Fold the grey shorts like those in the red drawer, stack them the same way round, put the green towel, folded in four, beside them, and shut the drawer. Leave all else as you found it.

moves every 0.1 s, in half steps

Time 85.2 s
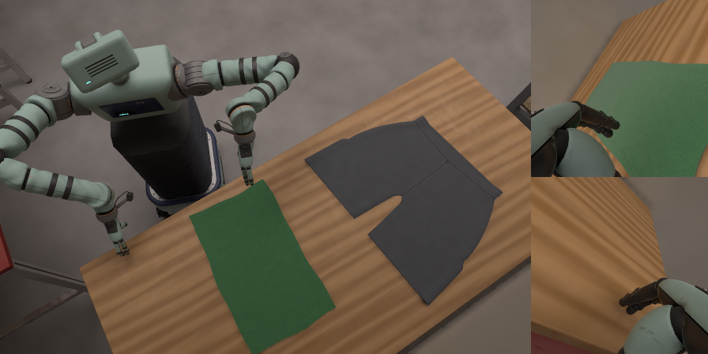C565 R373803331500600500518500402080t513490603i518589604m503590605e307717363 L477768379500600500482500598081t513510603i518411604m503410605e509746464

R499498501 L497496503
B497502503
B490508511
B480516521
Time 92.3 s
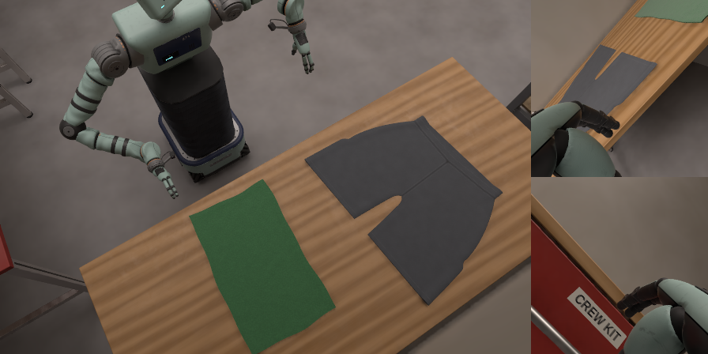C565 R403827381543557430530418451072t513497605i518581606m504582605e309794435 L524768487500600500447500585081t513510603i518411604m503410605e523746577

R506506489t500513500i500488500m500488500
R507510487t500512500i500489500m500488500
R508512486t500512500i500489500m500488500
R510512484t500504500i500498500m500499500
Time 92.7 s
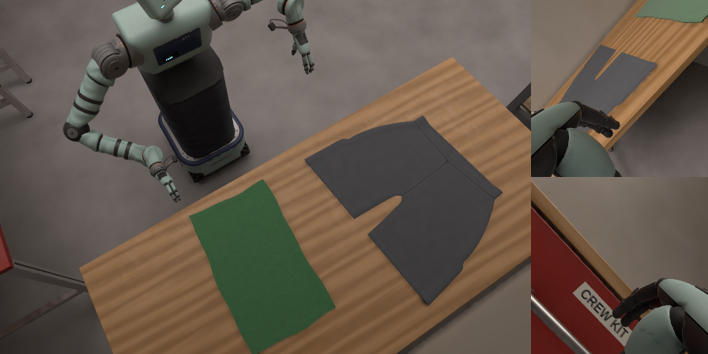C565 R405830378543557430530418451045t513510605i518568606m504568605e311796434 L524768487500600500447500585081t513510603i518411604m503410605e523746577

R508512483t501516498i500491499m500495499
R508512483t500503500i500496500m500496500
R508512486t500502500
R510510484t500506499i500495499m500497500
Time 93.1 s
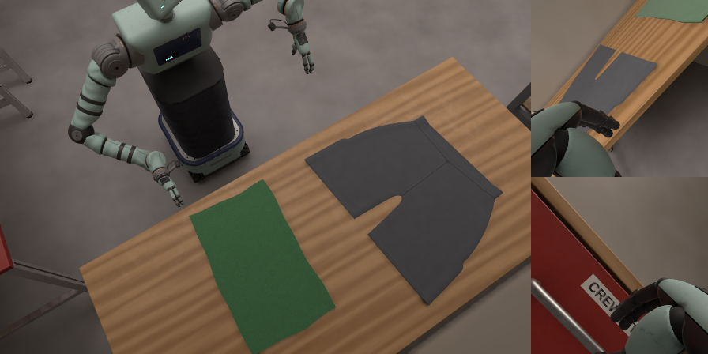C565 R408834374543557430530418451035t513516604i518563605m504564605e315798433 L524768487500600500447500585081t513510603i518411604m503410605e523746577

R508510483t500499500i500501500m500499500
R508512483i500501500e520504489
R510510484
R508512486
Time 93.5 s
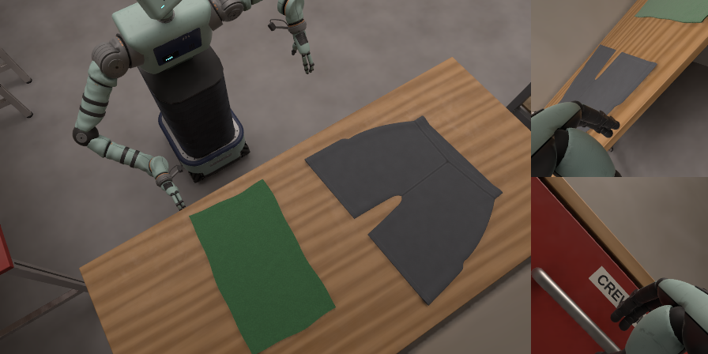C565 R410837370543557430530418451034t513516604i518563605m504564605e319800431 L524768487500600500447500585081t513510603i518411604m503410605e523746577

R510510484
R508508486
R506506489
R504504493
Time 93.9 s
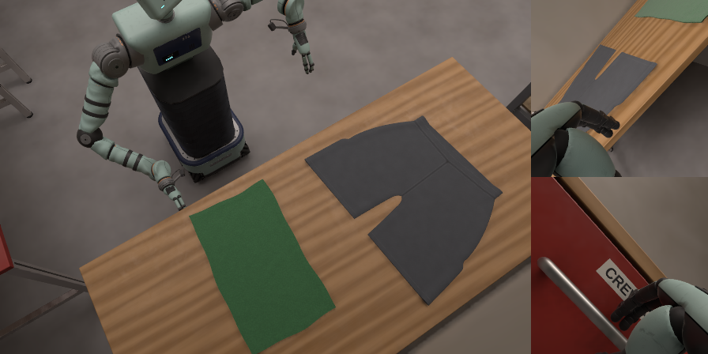C565 R412839367543557430530418451035t513516604i518563605m504564605e322801430 L524768487500600500447500585081t513510603i518411604m503410605e523746577

R503502494
R500500497
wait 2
Rt500504500i500495500m500495500
hold
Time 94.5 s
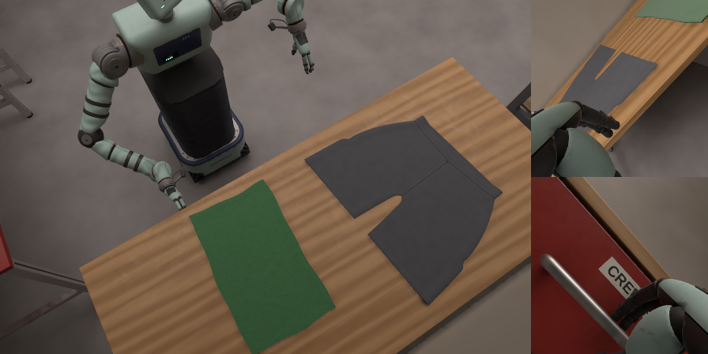C565 R412840366543557430530418451034t513516604i518563605m504563605e323801430 L524768487500600500447500585081t513510603i518411604m503410605e523746577

Rt500504500i500495500m500495500
Rt500504500i500495500m500495500
Ri500495500m500495500
Rt500504500i500495500m500495500
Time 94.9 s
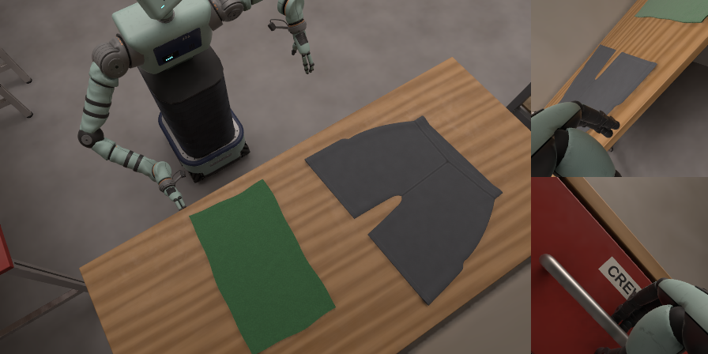C565 R412840366543557430530418451022t513521604i518556605m504556605e323801430 L524768487500600500447500585081t513510603i518411604m503410605e523746577

Rt500504500i500495500m500495500
Rt500504500i500495500m500495500
Rt499504500i500495500m500495500
Rt499504500i500495500m500495500
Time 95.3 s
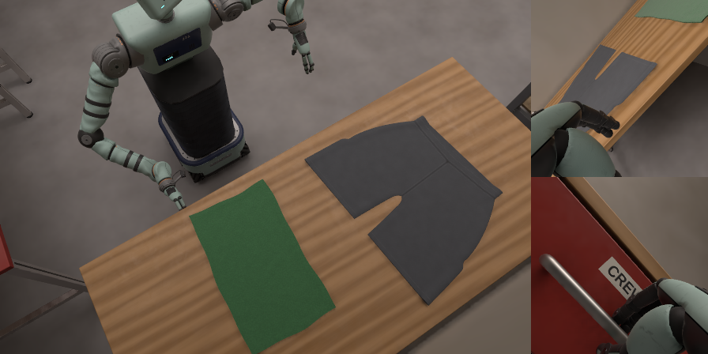C565 R412840366543557430530418451012t513525604i518550605m504550605e323801430 L524768487500600500447500585081t513510603i518411604m503410605e523746577

Rt500504500i500494500m500495500
Rt500504500i500494500m500495500
Rt500505500i500498500m500495500
Ri500499499m500496500
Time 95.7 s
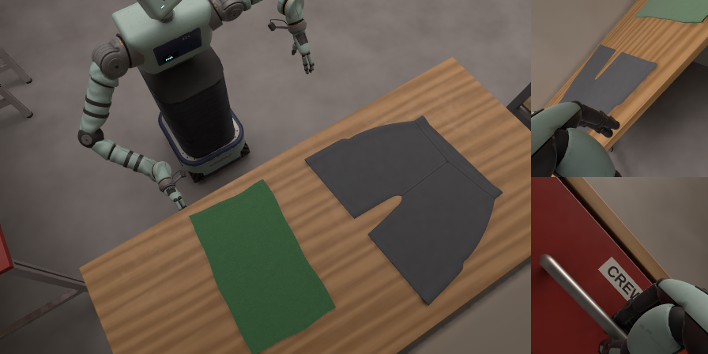C565 R412840366543557430530418451003t513530604i518547607m504545606e323801430 L524768487500600500447500585081t513510603i518411604m503410605e523746577

Rt500505500m500499500
Rt500505500
Rt500505500m500500499
Rt501512495i499490496m500494497
Rt503524487i498481491m501489494
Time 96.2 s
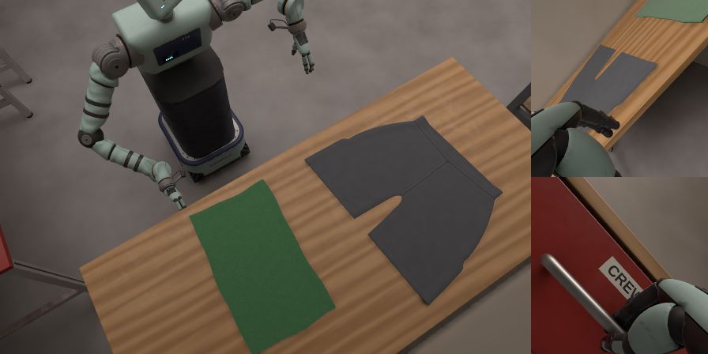C565 R412840366543557430530418451000t513534605i518547605m503544606e323801430 L524768487500600500447500585081t513510603i518411604m503410605e523746577

R497496506t505533479i498475486m501485492
R493494513t505531480i498477487m500488493
R487494521
R483492528t505529482m500490494
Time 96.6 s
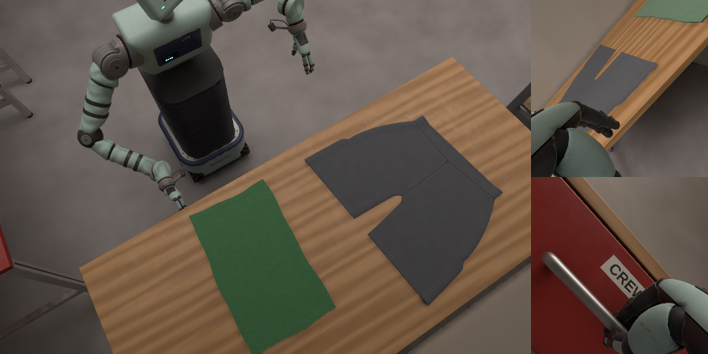C565 R411841367543558431530418451000t513538603i518544604m504540604e322802431 L524768486500600500447500585081t513510603i518411604m503410605e523746577

R479492536
R473492541e473494513
R472492545e472492514
R472492545e473494519
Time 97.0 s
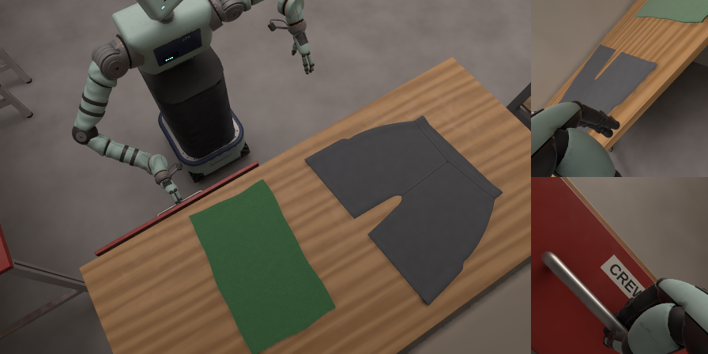C565 R407841375543558431530418451000t513537603i517544604m504540604e316801434 L524768487500600500447500585081t513510603i518411604m503410605e523746577

R472492545e472494520
R472492545
R472492545
R472492545
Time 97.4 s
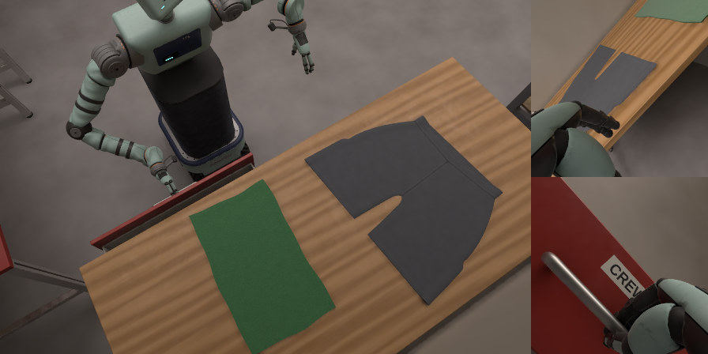C565 R401841384543558431530418451000t513537603i517544604m504540604e310800439 L524768487500600500447500585081t513510603i518411604m503410605e523746577

R472492545
R472492545
R472492545e478490517
R472492545e479488516
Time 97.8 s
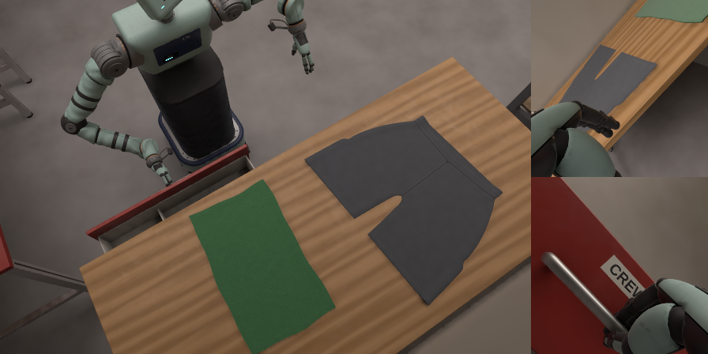C565 R395841393543558431530418451000t513537603i517544604m504540604e305798444 L524768487500600500447500585081t513510603i518411604m503410605e523746577

R474492547
R474492547
R471492547
R471492547
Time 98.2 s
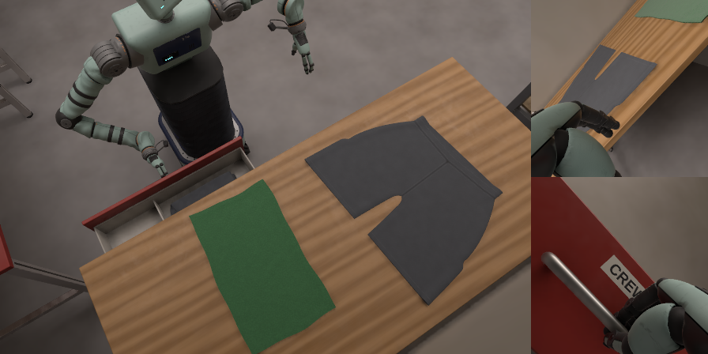C565 R389841403543558431530418451000t513537603i517544604m504540604e300796449 L524768487500600500447500585081t513510603i518411604m503410605e523746577

R474492547
R474492547e482488516
R474492547
R474492547
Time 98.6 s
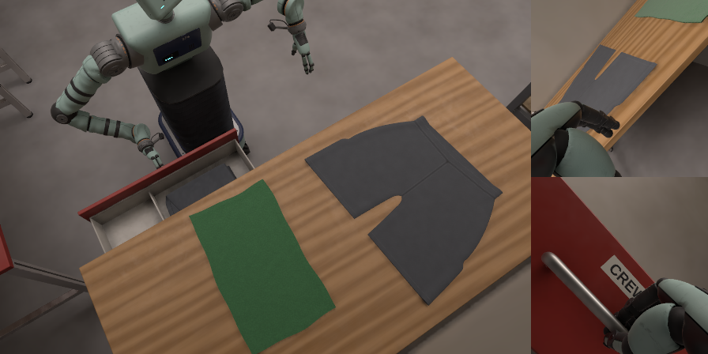C565 R384841412543558431530418451000t513537603i517544604m504540604e295794454 L524768486500600500447500585081t513510603i518411604m503410605e523746577

R475492543
R478492540m501491495
R482492533
R487492524
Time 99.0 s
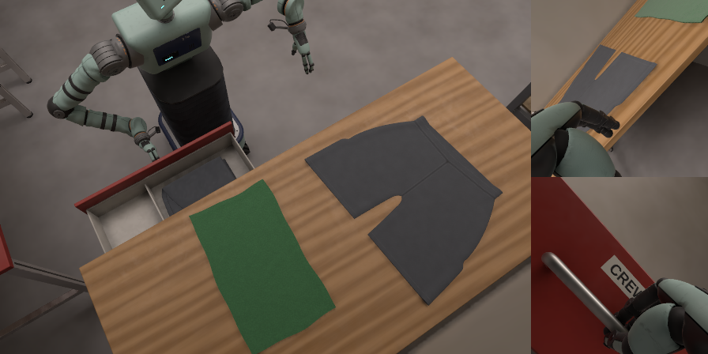C565 R379841419543558431530418451000t512537603i517543604m503540604e292792458 L524768487500600500447500585081t513510603i518411604m503410605e523746577

R492492517
hold
hold
R499492504
hold
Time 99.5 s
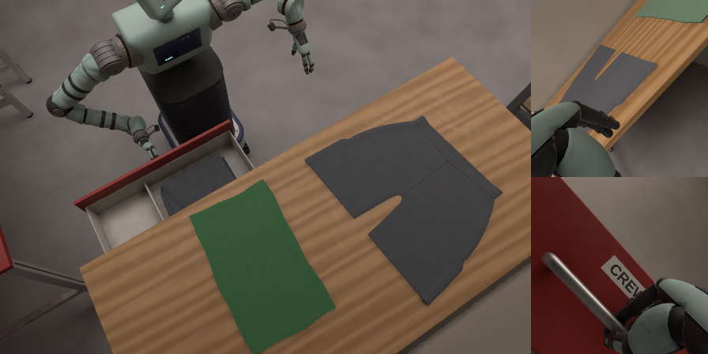C565 R378841421543558431530418451000t512537603i517543604m502539604e292792459 L524768487500600500447500585081t513510603i518411604m503410605e523746577

R497492509
R492492517
R487492521
R487492524
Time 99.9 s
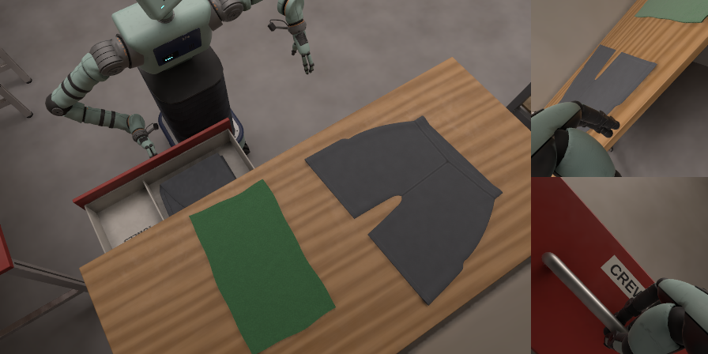C565 R377841423543558431530418451000t512537603i517543604m502540604e291791460 L524768487500600500447500585081t513510603i518411604m503410605e523746577

R487492524
R486492523
R490492518
R494492511
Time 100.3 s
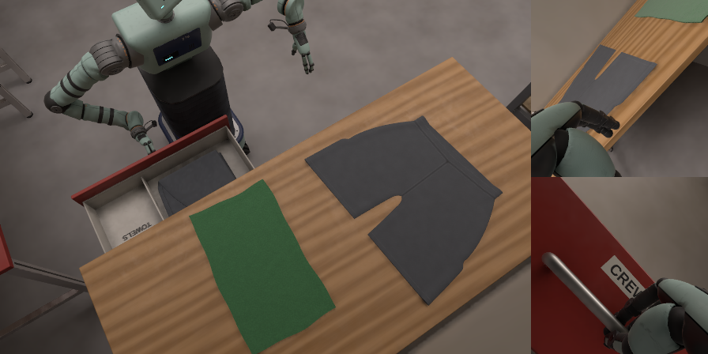C565 R375841427543558431530418451000t512537603i517543604m502539604e290790462 L524768487500600500447500585081t513510603i518411604m503410605e523746577

hold
hold
R493492513
R489492520e496494501
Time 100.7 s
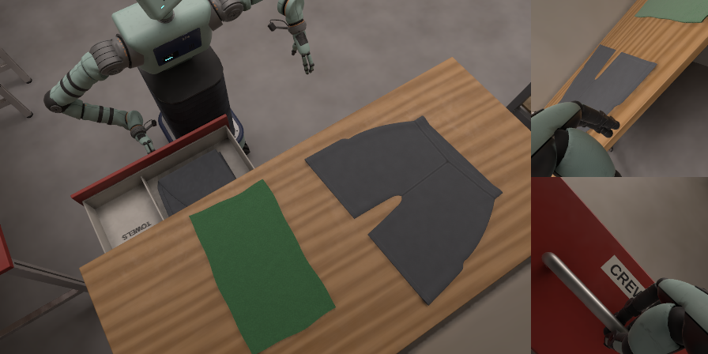C565 R374841428543558431530418451000t512537603i517543604m502539604e289790463 L524768487500600500447500585081t513510603i518411604m503410605e523746577

R487492524
R487492524
R487492524
R489492523
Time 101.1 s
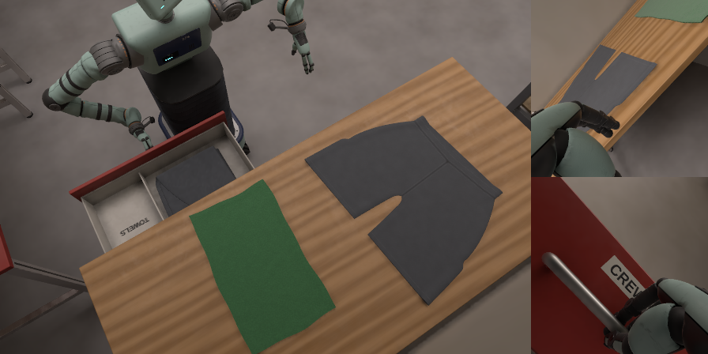C565 R371841432543558431530418451000t512537603i517543604m502539604e288789464 L524768487500600500447500585081t513510603i518411604m503410605e523746577

R493492516t505529482i498478488
hold
hold
R493492513
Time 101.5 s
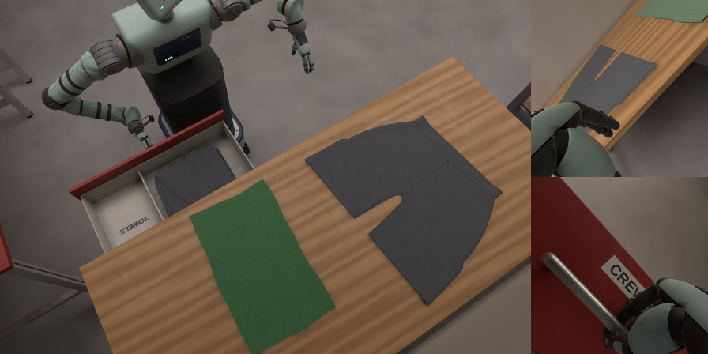C565 R371841433543558431530418451000t512537603i518543604m502539604e288788465 L524768487500600500447500585081t513510603i518411604m503410605e523746577

R489492520
R487492524
R487492524
R487492524
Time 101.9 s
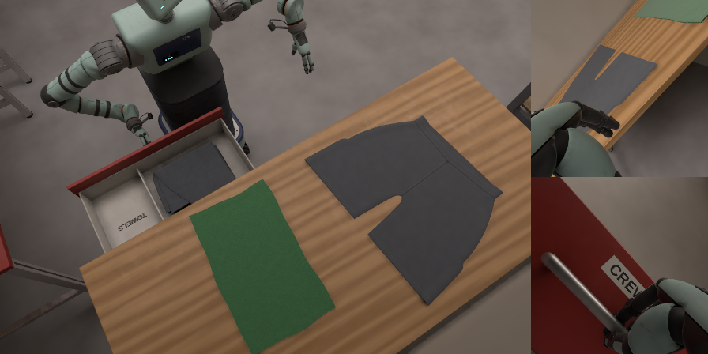C565 R368841437543558431530418451000t512537603i518543604m502539604e287787467 L524768487500600500447500585081t513510603i518411604m503410605e523746577

R489492523
R492492517
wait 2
Rt505530481i498478487m502493496
hold
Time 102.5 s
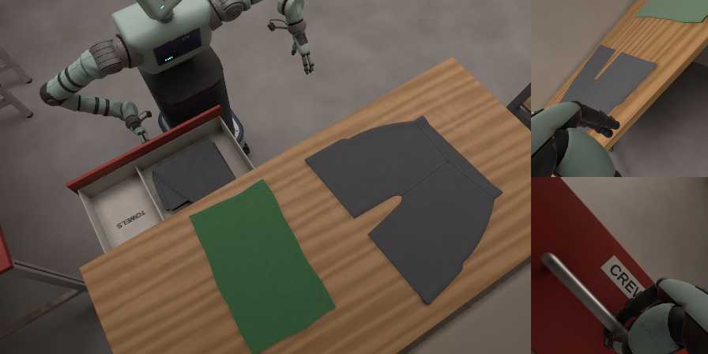C565 R367841439543558431530418451000t512537603i518543604m503539604e286786469 L524768487500600500447500585081t513510603i518411604m503410605e523746577

R496492510
R493492516
R490492518
R490492518
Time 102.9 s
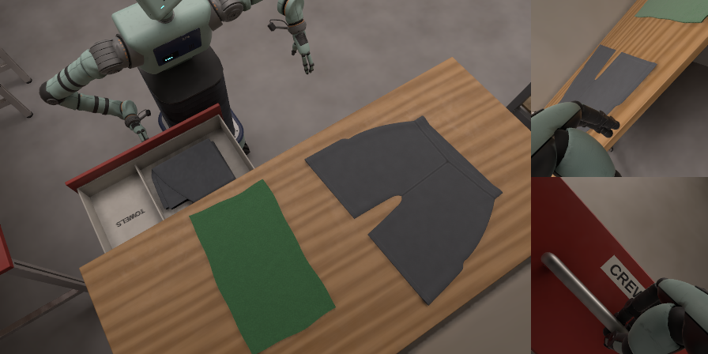C565 R366841441543558431530418451000t512537603i517543604m503539604e286786470 L524768487500600500447500585081t513510603i518411604m503410605e523746577

R492492520
R492492517
R494492514
hold
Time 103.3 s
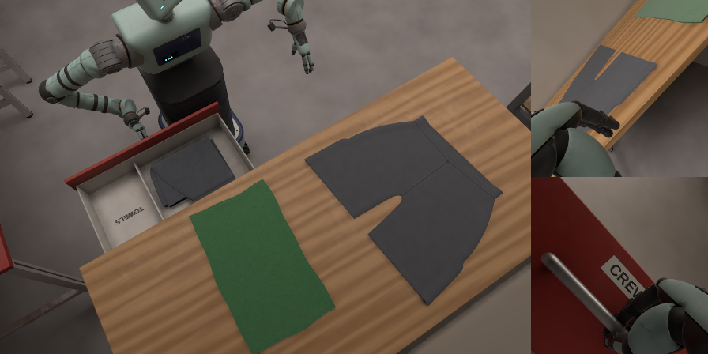C565 R365841443543558431530418451000t512537603i517543604m503539604e285785471 L524768487500600500447500585081t513510603i518411604m503410605e523746577

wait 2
Rt502516492i499488494m501496498
Rt500499500i500499500m500499500
Ri500501500m500501500
Rt500499500i500501500m500502500
R499496504t500500499i500501499m500502499
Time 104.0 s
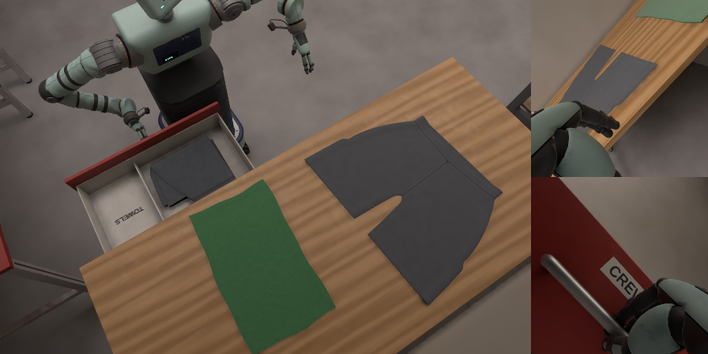C565 R365840443543557430530418451000t511533604i518545605m503541605e285785471 L524768487500600500447500585081t513510603i518411604m503410605e523746577

Rt500499499i500502499m500502499
Rt501491500i500509500m500510499
Rt501483501i500518500m500517500
Rt501479501i500521501m500526499
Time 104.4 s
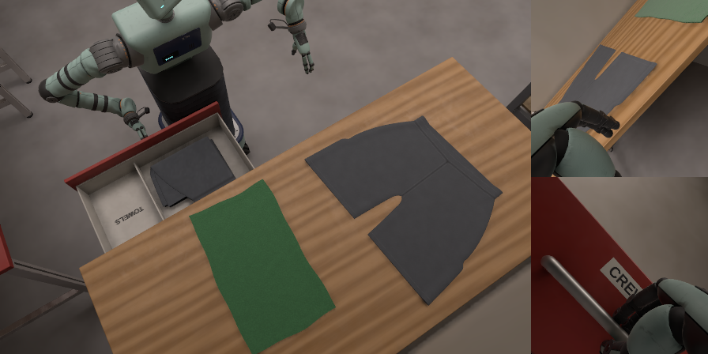C565 R365840443543557430530418451013t512526604i518553605m503551604e285785471 L524768487500600500447500585081t513510603i518411604m503410605e523746577

Rt501483501m501520501
Rt500491500m501511500
Rm501502501
Rt500499500
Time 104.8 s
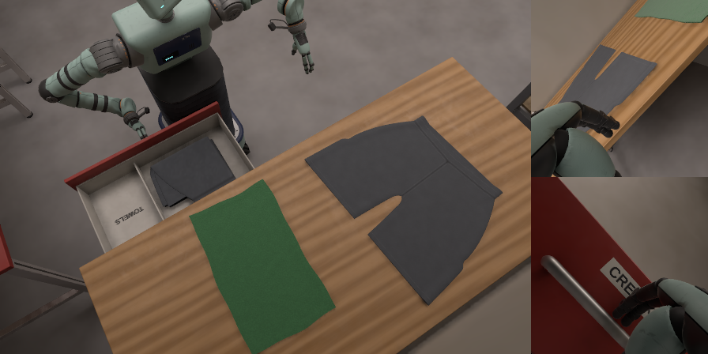C565 R365840443543557430530418451045t513511604i518569605m504569605e285785471 L524768487500600500447500585081t513510603i518411604m503410605e523746577

hold
R497496503
R496492507
R492488511
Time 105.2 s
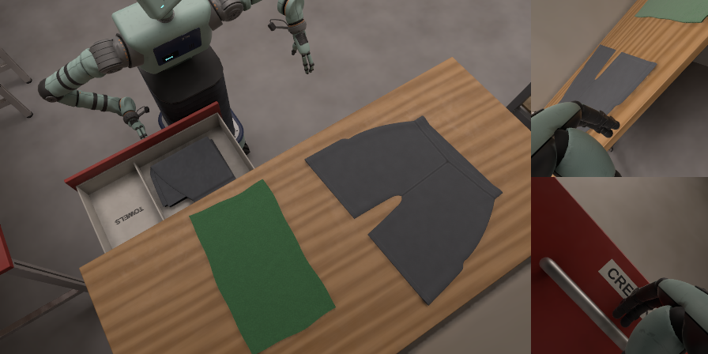C565 R364839444543558430530418451046t513510604i518569605m504568605e285784472 L524768487500600500447500585081t513510603i518411604m503410605e523746577

R487484516
R486478520e493482499
R483476523
R482478524
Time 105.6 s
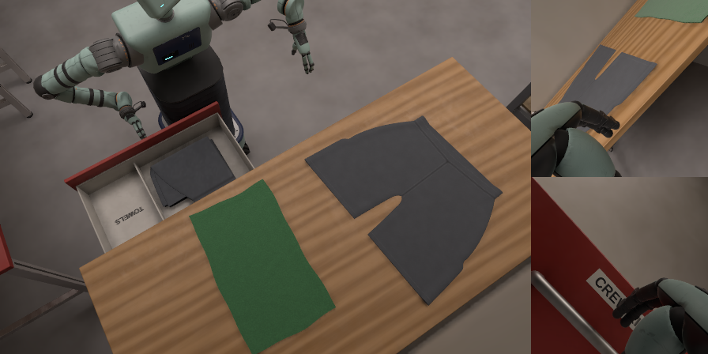C565 R361835449543558430530418451046t513510604i518569605m504568605e283780472 L524768487500600500447500585081t513510603i518411604m503410605e523745577

R483480523
R489482517
R492486511
R493492507
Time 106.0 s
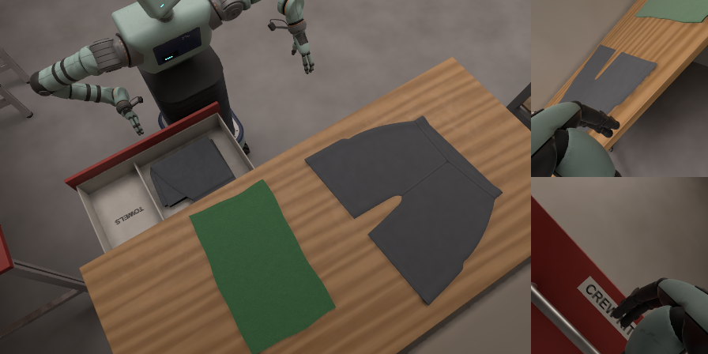C565 R358832452543558430530418451046t513510604i518569605m504568605e281777474 L524768487500600500447500585081t513510603i518411604m503410605e523746577

R496496504
hold
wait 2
B500505500
B500514500
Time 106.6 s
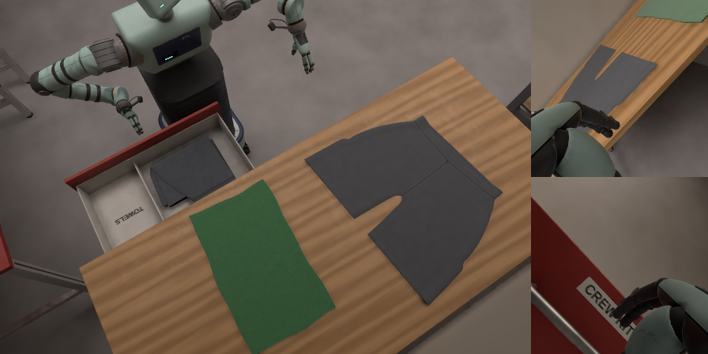C565 R358832453543557430530418451046t513510604i518569605m504568605e282776474 L524768487500600500447500585081t513510603i518411604m503410605e523746578

B500524500
B500534500
B500542500
B499549500
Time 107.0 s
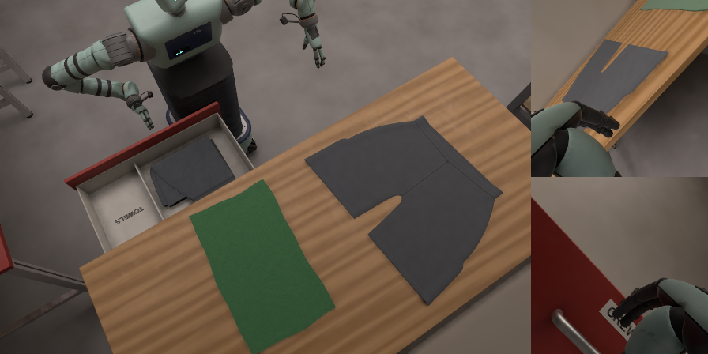C565 R371832460543557430530418451046t513510604i518569605m504568605e294777482 L537768495500600500447500585081t513510603i518411604m503410605e535746585

B499555500
B500560500
B500564500
B500566500
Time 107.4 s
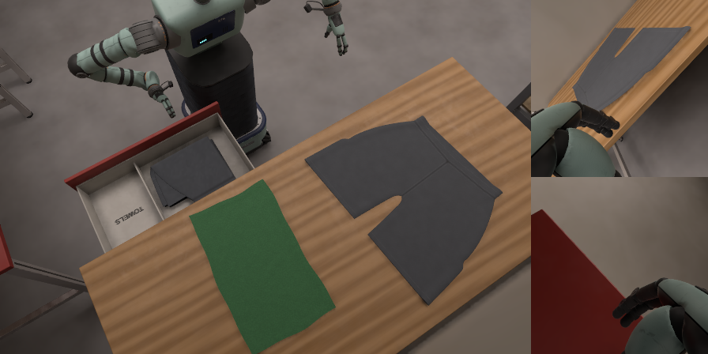C565 R393832474543557430530418451046t513510604i518569605m504568605e316776496 L559768509500600500447500585081t513510603i518411604m503410605e558745599

B500567500
B499566501
B499563501
B500558500
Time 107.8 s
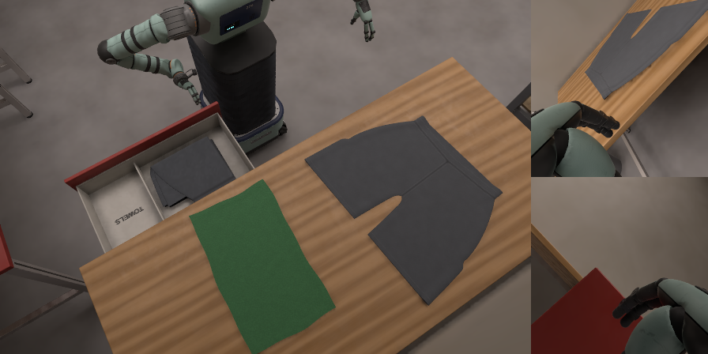C565 R418832490543557430530418451046t513510604i518569605m504568605e341776511 L584769525500600500447500585081t513510603i518411604m503410605e582746615

B500553500
B500546500
B500538500
B500529500
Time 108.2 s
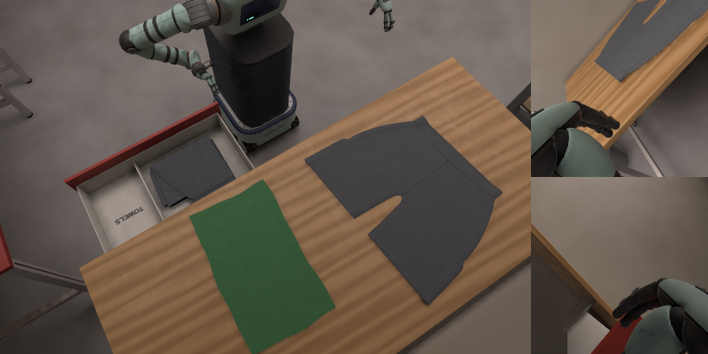C565 R436832501543557430530418451046t513510604i518569605m504568605e359776523 L602769536500600500447500585081t513510603i518411604m503410605e600745626

B500520500
B500510500
B504505500
B515507500
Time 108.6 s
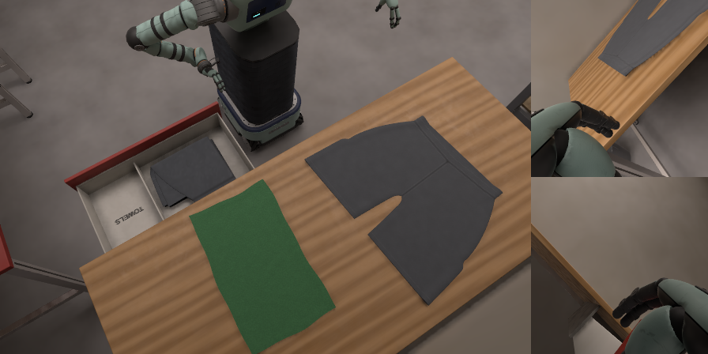C565 R441832504543557430530418451046t513510604i518569605m504568605e364776525 L607768539500600500447500585081t513510603i518411604m503410605e606745629

B528514500
B539520500
B545523500
B545523500
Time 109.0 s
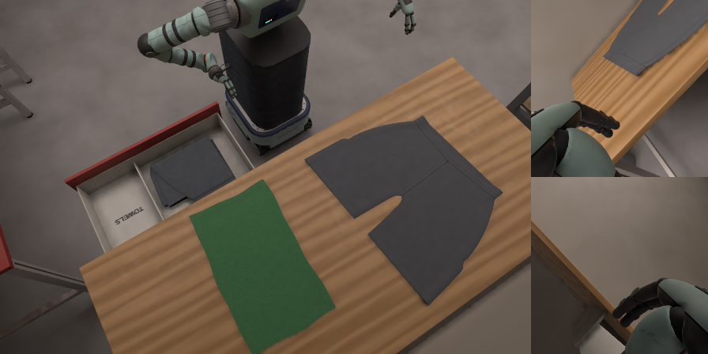C565 R457832495543557430530418451046t513510604i518569605m504568605e379777516 L622769529500600500447500585081t513510603i518411604m503410605e621746620

B539520500
B529514500
B516507500
hold
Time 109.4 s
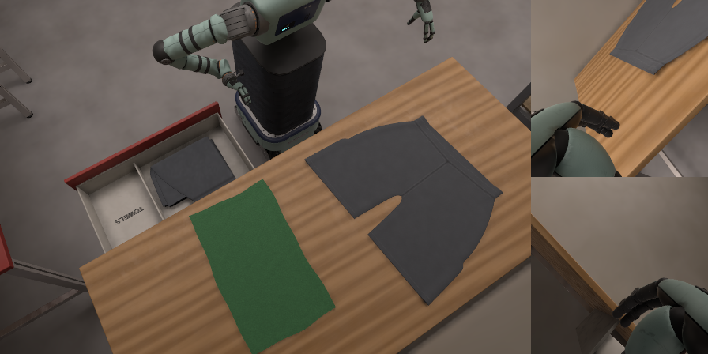C565 R470832487543558430530418451046t513510604i518569605m504568605e392776509 L636769521500600500447500585081t513510603i518411604m503410605e633746612

hold
hold
hold
hold
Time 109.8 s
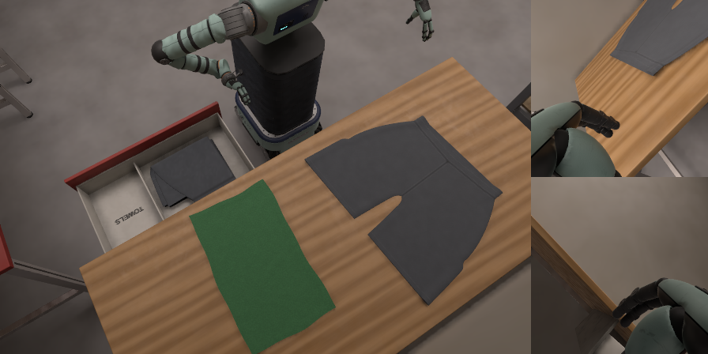C565 R469832487543557430530418451046t513510604i518569605m504568605e392776508 L634768522500600500447500585081t513510603i518411604m503410605e633745612

hold
hold
hold
Le503508497
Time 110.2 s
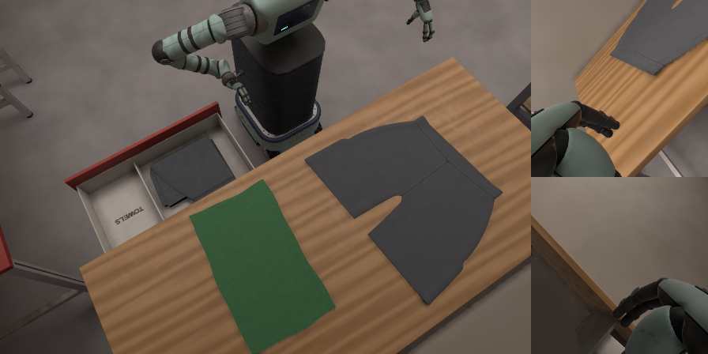C565 R469832487543557430530418451046t513510604i518569605m504568605e392776508 L634768522500600500447500585081t513510603i518411604m503410605e633746612

Le508526491
R500498500 Le507536484
Le510540482
R504498496501500501500 L499498499t500495501i500505501m500506500e508530483
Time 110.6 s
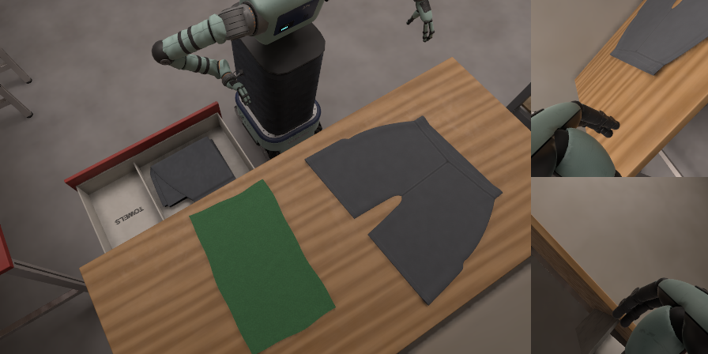C565 R469832487543557430530418451046t513510604i518569605m504568605e392776508 L635768522500600500447500585081t513510603i518411604m503410605e635753609

R515502487504500501500 L500498494t500489501i500511501m500511500e504504490
R527504476506500503500 L501498487t500489501i500512501m500512500e506494489
R536506466509500506500 L501498482t500488500i500512500m500512500e506484486
R548508457513500510500 L503500475t500489500i500510500m500511500
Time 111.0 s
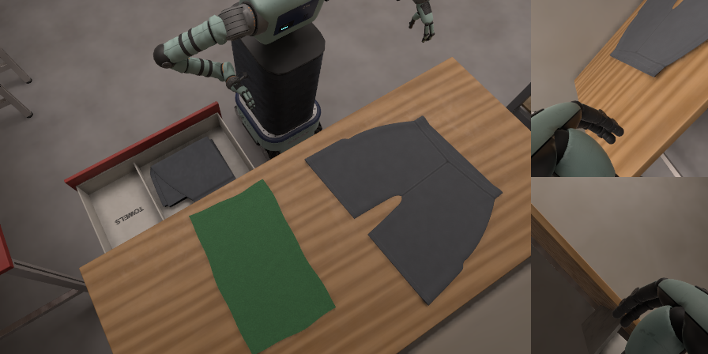C565 R475833482541562433532421447046t513510604i518569605m504568605e393779505 L635769519500600500447500585062t513498605i518424606m504423605e636752606

R556506449517500511500 L503500469t500491500i500505500m500503500e508480477
R558506444518500510500 L503502466t500498500i500501500m500501500e510488473
R558504444520500511500 L504502465t500498500i500501500m500501500
R555500447518500513500e525524452 L504502465t501485498i500510499m500507499
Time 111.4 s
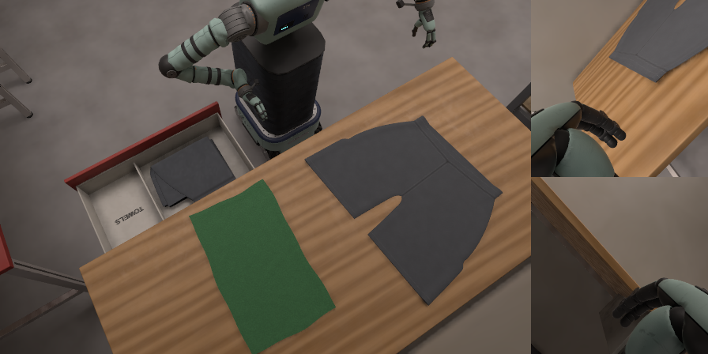C565 R488836469535574442538432437046t513510604i518569605m504568605e398785497 L636770511500600501447499585050t513492605i518429606m504428605e638747601

R550496449520498511500 L503504466497502500500t500499500i500502500m500502500
R548494449521498513500 L503504466t500494500i500504500m500503500
R546490450523500514500 L503504463t499506500i500496500m500499500
R542488452523500514500e535512445 L500506463
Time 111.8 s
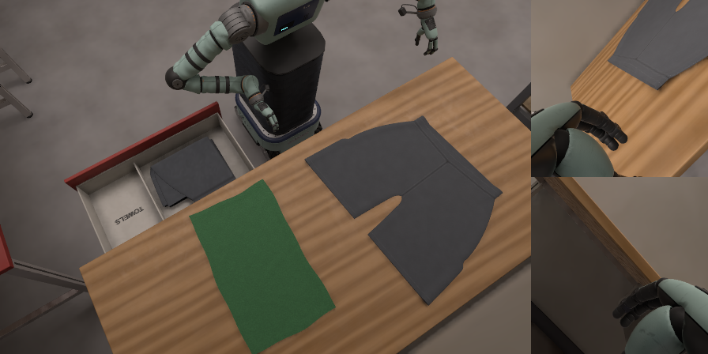C565 R499836458527585455545447428046t513510604i518569605m504568605e405790486 L637771503500600500448500585040t513485604i518434605m504432605e641749592

R539486452523500514500e539504437 L498508465
R538482453524500515500e542500437 L498508462i500499500
R536480457526500514500e545498440 L497508460
R531478463526500514500e542494443 L498510459
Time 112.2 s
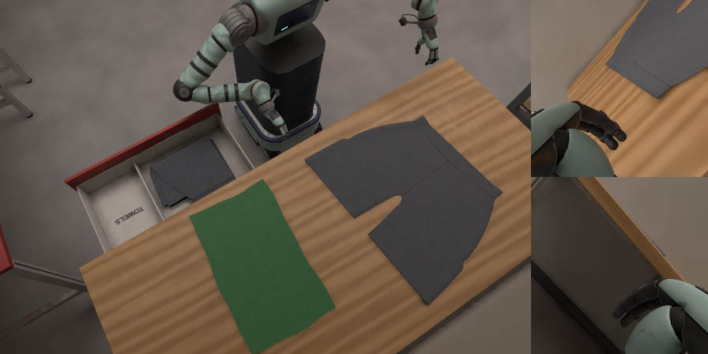C565 R507833448518594472549467420046t513510604i518569605m504568605e414790473 L637774494500600500448500585046t512489604i518431605m504431605e642755582

R525472469523500514500e542488446 L498512456
R522456474523500514500e541478444 L497514449
R518434479526500514500e542464440 L495514445
R515418484526500514500e540452439 L495516442
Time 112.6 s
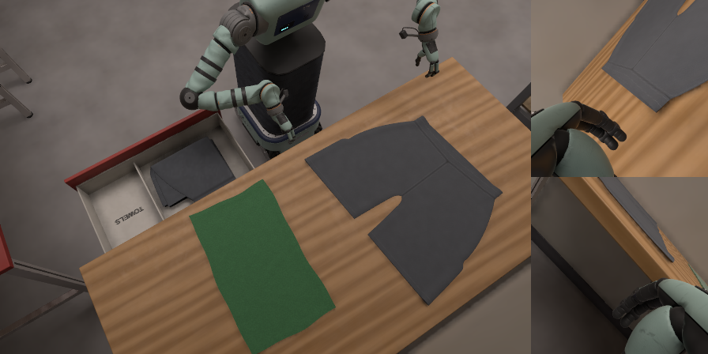C565 R512824442507599489552487416046t513510604i518569605m504568605e422785461 L637778482500600500448500585046t512489604i518431605m504431605e642760570

R515408484521500513500e541444442 L497520438
R517410480513500510500 L497522435
R521418473 L498524434
R525428463 L502526432
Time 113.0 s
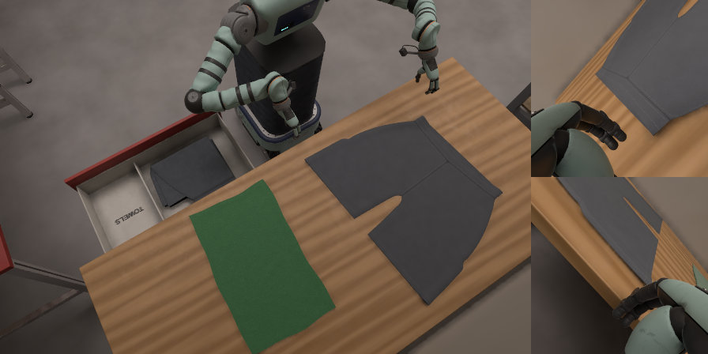C565 R516805437500600499553499415046t513510604i518569605m504568605e430773450 L637783467499600501448499585046t512489604i518431605m504431605e639765555

R529434453501500499500 L505528432
R531450446 L505528438
R533474443 L507526448
R535490439 L508524458
